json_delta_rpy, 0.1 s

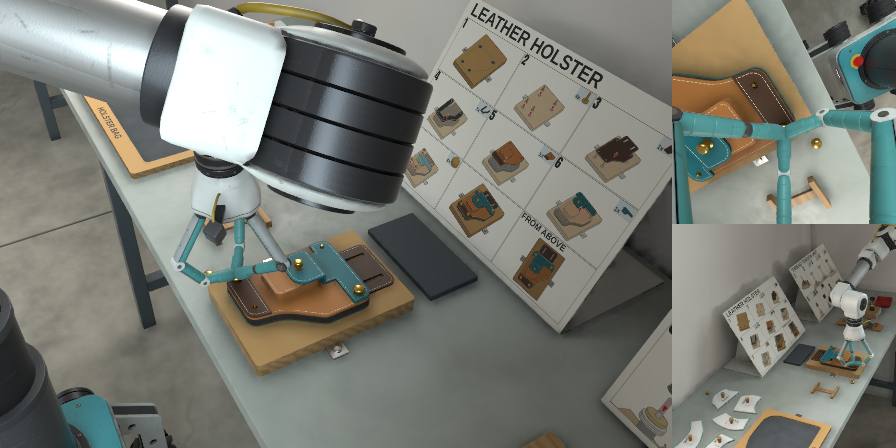R 340 -125 22, 1 1 -100, -51 86 0, 0, tips 0 -5 163, 4 3 164, -5 3 164. Base. Camera 133 -782 704, 36 67 -64, 88 -47 0

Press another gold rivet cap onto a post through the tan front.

{"arm": {"position": {"x": 0.0, "y": -0.2, "z": 3.9}}}
